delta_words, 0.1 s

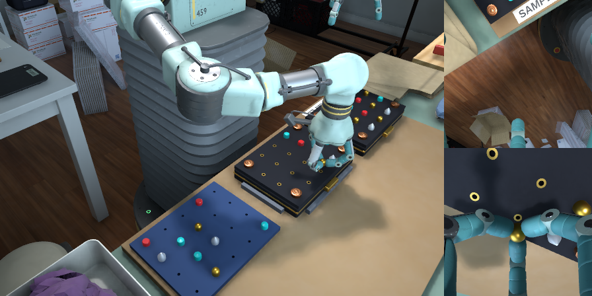R 239 575 623, 0 100 0, 69 0 73, 11, tips 0 -14 132, 11 6 132, -12 6 132. L 354 357 1015, 0 100 0, -70 0 -72, 142, tips 0 82 147, 71 -41 147, -71 -41 147. Base. Camera 661, 0 64 76, 100 -1 0

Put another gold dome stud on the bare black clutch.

R left 1 down 16 close 11t500504498i493496496m507496496 L right 0 tipaway 0 B500500500
